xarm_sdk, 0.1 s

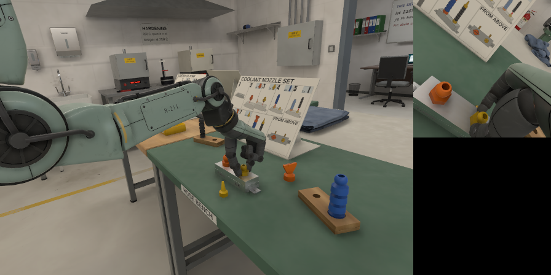R 538 59 895, 0 0 -100, 99 -15 0, 8, tips 20 37 148, 21 75 150, 9 54 75, -13 52 68. Camera 92 -330 1200, 60 73 -33, 75 -65 -8
arm.set_servo_cartesian([537.9, 59.5, 895.2, -179.9, -0.1, 81.6])
arm.set_gripper_position(60)
arm.move_thumb(19.5, 37.1, 148.3)
arm.move_index(20.8, 74.9, 149.9)
arm.move_middle(8.5, 53.8, 75.3)
arm.move_ring(-13.3, 51.5, 68.0)

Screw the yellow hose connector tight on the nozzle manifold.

arm.set_servo_cartesian([537.5, 57.9, 895.2, -179.9, 0.4, 69.2])
arm.set_gripper_position(0)
arm.move_thumb(21.6, 60.0, 140.2)
arm.move_index(24.5, 51.6, 141.5)
arm.move_middle(8.5, 53.7, 75.9)
arm.move_ring(-13.3, 51.0, 68.3)
